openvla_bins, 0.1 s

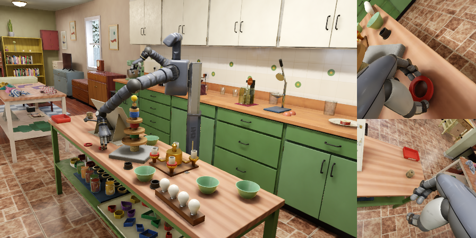R -379 -414 2376, -3 97 26, -99 0 -12, 25, tips 15 27 125, 24 66 125, 6 67 125, -10 41 66, -22 39 59. L -499 182 1747, -4 97 25, -44 -24 86, 48, tips 15 -14 124, 24 -78 125, 6 -78 125, -10 -40 60, -21 -39 54. Base. Camera 663, 3 -97 -26

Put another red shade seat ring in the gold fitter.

128 128 128 128 128 128 65 128 128 128 128 128 128 128 128 128 128 128 128 128 128 128 128 124 127 128 128 128 90 128 128 128 128 128 128 128 128 128 128 128 128 128 128 128 128 128 128
